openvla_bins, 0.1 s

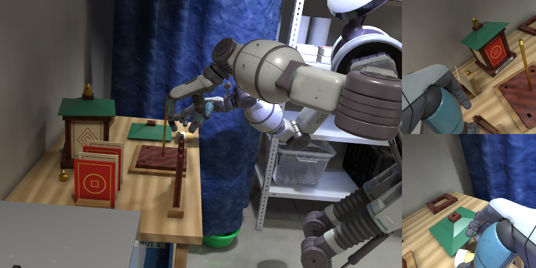R -46 -42 1598, -65 74 -16, -57 -34 75, 54, tips 21 21 153, 30 95 155, 6 95 154. L -53 -23 1177, -9 93 36, 100 8 4, 17, tips 21 -32 153, 23 -84 155, 8 -54 93. Base. Camera 1410, 10 -93 -35

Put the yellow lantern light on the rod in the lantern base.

128 128 129 128 128 129 116 128 128 128 128 128 128 128 128 128 128 128 128 128 128 128 35 128 128 128 128 128 128 128 128 128 128 128 128
